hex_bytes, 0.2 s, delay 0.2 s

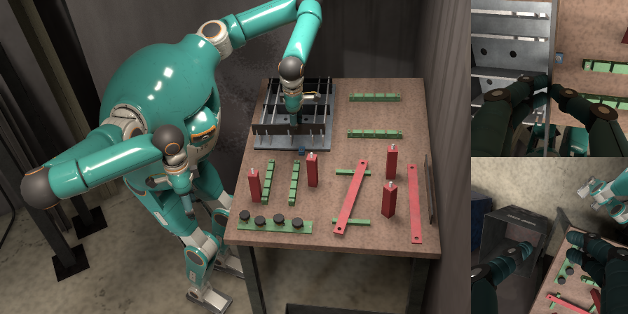R -265 1008 874, 0 100 0, -22 0 98, 39, tips 0 -29 146, 12 27 147, -12 27 147. L 33 1134 1294, 0 100 10, -17 10 -98, 0, tips 0 8 145, 12 -7 146, -12 -8 146. Base. Camera 1267, -10 69 71, 99 14 0

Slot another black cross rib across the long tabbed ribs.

800800800800800800AFE80080080080080080080080080081E72C8928057DB800FFF800800800800800800800800800800800800
